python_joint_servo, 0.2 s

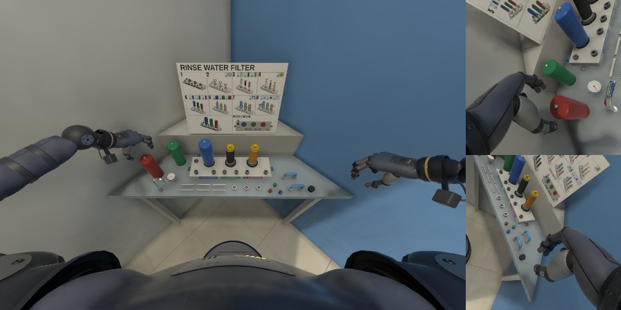R joints 35 115 -64 124 127 -27 -50, 342 -417 283, 0 0 -100, 79 61 0, 25, tips 15 27 125, 23 66 126, 7 67 126, -10 41 66, -21 39 60. L joints 34 75 -49 100 81 -41 -26, 516 394 199, 11 13 -99, -76 65 0, 73, tips 15 -3 124, 24 -91 126, 6 -91 125, -10 -40 66, -21 -40 60. Torso joints 887. Base. Head 0 55. Camera 122 0 737, 57 0 -82, 0 -100 0
right.servo_j([0.612, 2.002, -1.111, 2.156, 2.217, -0.475, -0.878])
right.gripper.move(0.025)
right.move_thumb(0.015, 0.027, 0.125)
right.move_index(0.023, 0.066, 0.126)
right.move_middle(0.007, 0.067, 0.126)
right.move_ring(-0.010, 0.041, 0.066)
right.move_little(-0.021, 0.039, 0.060)
left.servo_j([0.589, 1.310, -0.855, 1.743, 1.416, -0.714, -0.452])
left.gripper.move(0.073)
left.move_thumb(0.015, -0.003, 0.124)
left.move_index(0.024, -0.091, 0.126)
left.move_middle(0.006, -0.091, 0.125)
left.move_ring(-0.010, -0.040, 0.066)
left.move_little(-0.021, -0.040, 0.060)
torso.move(0.887)
base.move(0.000, 0.000, 0.000)
head.move(-0.001, 0.960)

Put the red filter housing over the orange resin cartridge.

right.servo_j([0.613, 2.003, -1.113, 2.156, 2.219, -0.475, -0.880])
right.move_index(0.023, 0.067, 0.126)
left.servo_j([0.577, 1.307, -0.860, 1.733, 1.416, -0.696, -0.465])
left.move_thumb(0.015, -0.004, 0.124)
left.move_middle(0.006, -0.090, 0.125)
